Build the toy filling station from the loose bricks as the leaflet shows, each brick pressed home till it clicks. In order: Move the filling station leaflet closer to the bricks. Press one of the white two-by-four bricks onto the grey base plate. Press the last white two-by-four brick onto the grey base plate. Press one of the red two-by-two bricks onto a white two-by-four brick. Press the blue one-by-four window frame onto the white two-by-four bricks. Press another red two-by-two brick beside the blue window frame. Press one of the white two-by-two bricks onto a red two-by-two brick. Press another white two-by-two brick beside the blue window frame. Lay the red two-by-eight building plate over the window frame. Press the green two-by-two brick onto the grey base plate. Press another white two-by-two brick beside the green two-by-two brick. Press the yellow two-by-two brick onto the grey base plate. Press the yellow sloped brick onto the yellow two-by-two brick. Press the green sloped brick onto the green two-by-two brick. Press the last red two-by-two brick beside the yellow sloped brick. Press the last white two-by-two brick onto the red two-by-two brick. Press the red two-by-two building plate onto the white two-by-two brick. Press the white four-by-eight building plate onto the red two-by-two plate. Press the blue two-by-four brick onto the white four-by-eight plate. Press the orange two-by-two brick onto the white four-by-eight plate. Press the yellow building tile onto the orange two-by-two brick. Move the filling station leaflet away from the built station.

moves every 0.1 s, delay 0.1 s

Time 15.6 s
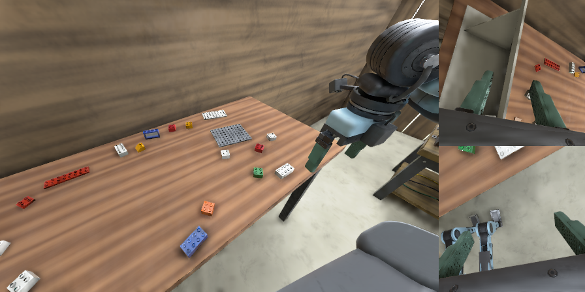C542 R563566310500600500594500534110e631534284 L302549242501573568573453549050e364539171 E480542

L501465482
L501465486
L500475492
L500489497
hold
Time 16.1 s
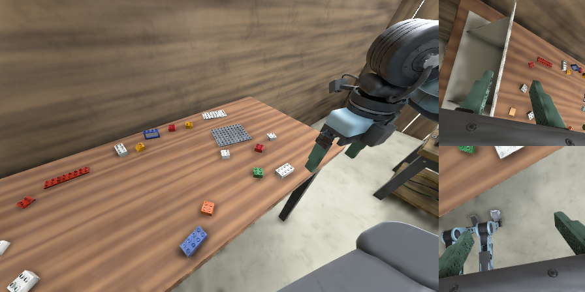C542 R563566310500600500594500534110e631534284 L302534234501573568573453550050e363535175 E480542

L500500500
hold
E508500
E531500
E564500
E596500
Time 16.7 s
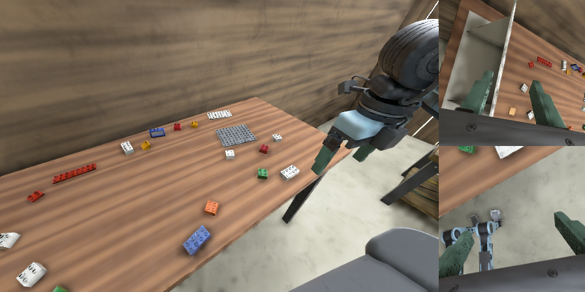C542 R568566306500600500596500528110e634534275 L303534247505573568576453545050e360534184 E484542

E616500
E619500
E602500
E569500
hold
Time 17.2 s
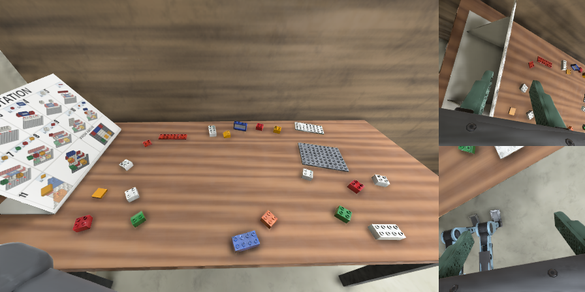C542 R598566257500600500596500472110e637534195 L343534349541573555588453497050e357534266 E516542

hold
hold
hold
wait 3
B501499499
B504495497
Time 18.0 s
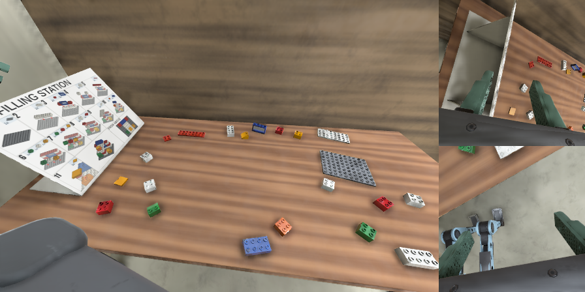C542 R600566248500600500593500464110e634534184 L353534362545573551588453490050e360534277 E521542

B508490494
B512484491
B516479488
B519476485
B522472483
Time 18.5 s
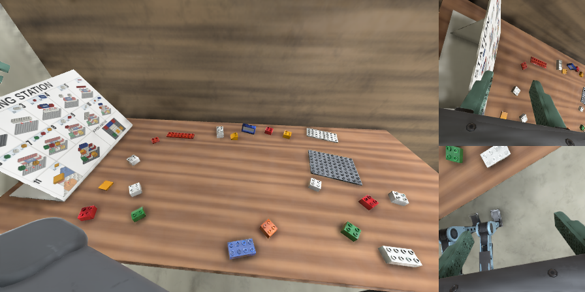C542 R600566248501600500593500464110e632534184 L353534362545573551588453489050e358534276 E521542

B525469481
B526466479
B528464478
B529462477
B530462477
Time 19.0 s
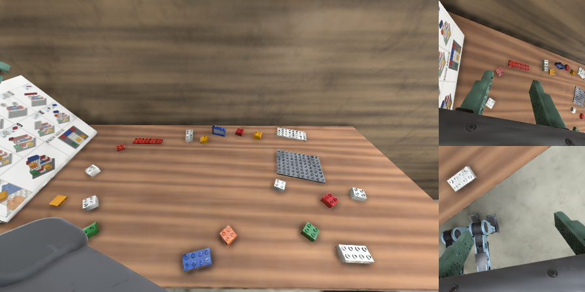C542 R600566248500600500593500464110e631534184 L353534362545573551588453489050e357534275 E521542

B530461477
B529463478
B528464478
B527465478
B525468480
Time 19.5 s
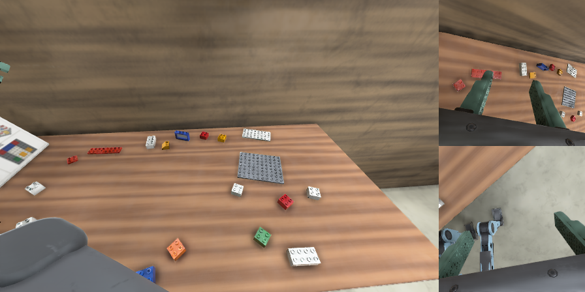C542 R600566248500600500593500464110e632534184 L353534362545573551588453490050e357534275 E521542

B522471483
B519475485
B517479487
B513483489
B510488493
